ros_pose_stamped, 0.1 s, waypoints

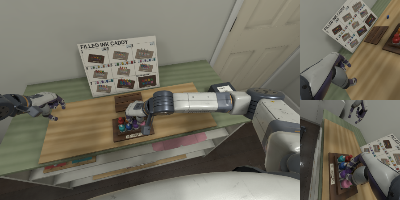R 425 -14 896, 4 5 -100, 58 81 6, 7, tips 15 35 124, 24 56 125, 7 57 125, -10 43 55, -22 42 50. L 501 293 964, 0 0 -100, -91 42 0, 25, tips 15 -19 125, 15 -74 125, 6 -43 74, -10 -40 66, -22 -39 59. Base. Camera 122 -16 1449, 59 -13 -80, -22 -98 0
right_pose: {position: {x: 0.4245, y: -0.0136, z: 0.8960}, orientation: {x: 0.305, y: 0.952, z: 0.028, w: 0.010}}
right_gripper: {position: 0.0065}
right_thumb: {thumb_x: 0.0146, thumb_y: 0.0347, thumb_z: 0.1239}
right_index: {index_x: 0.0236, index_y: 0.0556, index_z: 0.1249}
right_middle: {middle_x: 0.0065, middle_y: 0.0569, middle_z: 0.1250}
right_ring: {ring_x: -0.0099, ring_y: 0.0430, ring_z: 0.0555}
right_little: {little_x: -0.0221, little_y: 0.0415, little_z: 0.0504}
left_pose: {position: {x: 0.5008, y: 0.2927, z: 0.9644}, orientation: {x: -0.539, y: 0.842, z: -0.001, w: 0.000}}
left_gripper: {position: 0.0249}
left_thumb: {thumb_x: 0.0152, thumb_y: -0.0189, thumb_z: 0.1247}
left_index: {index_x: 0.0148, index_y: -0.0743, index_z: 0.1253}
left_middle: {middle_x: 0.0064, middle_y: -0.0434, middle_z: 0.0741}
left_ring: {ring_x: -0.0098, ring_y: -0.0403, ring_z: 0.0656}
left_little: {little_x: -0.0216, little_y: -0.0393, little_z: 0.0593}
base: {forward: 0.0000, left: 0.0000, turn_left: 0.000}

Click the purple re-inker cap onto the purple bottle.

right_pose: {position: {x: 0.4246, y: -0.0137, z: 0.8907}, orientation: {x: 0.304, y: 0.952, z: 0.031, w: 0.008}}
right_gripper: {position: 0.0000}
right_thumb: {thumb_x: 0.0157, thumb_y: 0.0459, thumb_z: 0.1207}
right_index: {index_x: 0.0223, index_y: 0.0503, index_z: 0.1234}
right_middle: {middle_x: 0.0063, middle_y: 0.0521, middle_z: 0.1231}
right_ring: {ring_x: -0.0100, ring_y: 0.0432, ring_z: 0.0553}
right_little: {little_x: -0.0218, little_y: 0.0415, little_z: 0.0503}
left_pose: {position: {x: 0.5009, y: 0.2927, z: 0.9644}, orientation: {x: -0.536, y: 0.844, z: -0.001, w: 0.001}}
left_gripper: {position: 0.0246}
left_thumb: {thumb_x: 0.0153, thumb_y: -0.0188, thumb_z: 0.1247}
left_index: {index_x: 0.0156, index_y: -0.0742, index_z: 0.1253}
left_middle: {middle_x: 0.0064, middle_y: -0.0433, middle_z: 0.0732}
left_ring: {ring_x: -0.0095, ring_y: -0.0402, ring_z: 0.0652}
left_little: {little_x: -0.0215, little_y: -0.0395, little_z: 0.0593}
base: {forward: 0.0000, left: 0.0007, turn_left: 0.000}
